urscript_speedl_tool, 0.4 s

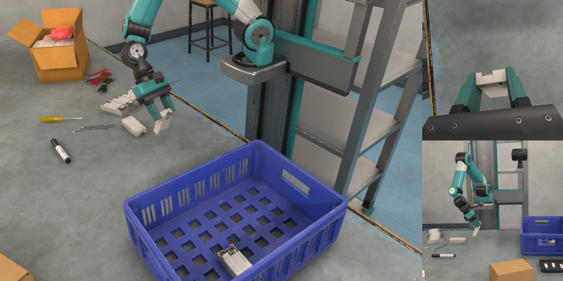R -148 522 863, 42 82 -39, -71 3 -70, 40. Camera 1394, -1 59 81, 100 1 0

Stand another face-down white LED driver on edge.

speedl(in_tool([0.031, -0.053, 0.036, 0.00, 0.67, -0.06]), a=5)
rq_move(174)
